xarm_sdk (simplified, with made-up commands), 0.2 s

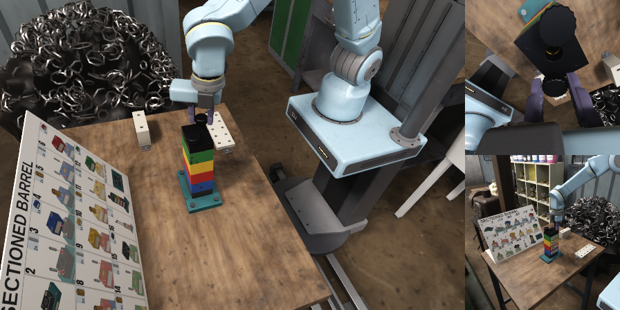R 542 107 228, 0 0 -100, 91 -42 0, 29. Base. Camera 707 620 667, -29 -63 -72, -93 35 7
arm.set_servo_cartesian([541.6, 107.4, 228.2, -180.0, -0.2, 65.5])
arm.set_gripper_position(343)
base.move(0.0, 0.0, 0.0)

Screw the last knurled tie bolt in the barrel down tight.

arm.set_servo_cartesian([542.0, 106.1, 228.2, -180.5, -0.3, 65.0])
arm.set_gripper_position(251)
base.move(0.0, 0.1, 0.0)
